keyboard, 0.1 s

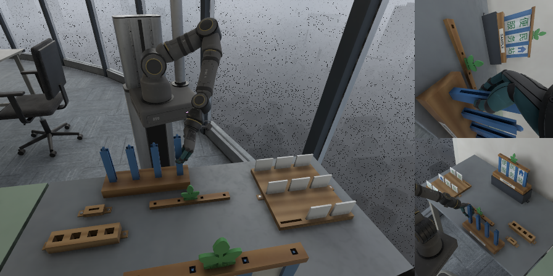R -92 514 608, -55 83 -9, 14 -1 -99, 13, tips 12 26 104, 17 51 105, 3 52 105. Base. Camera 625, 1 57 82, 100 -2 0

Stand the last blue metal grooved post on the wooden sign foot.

> f1 x13
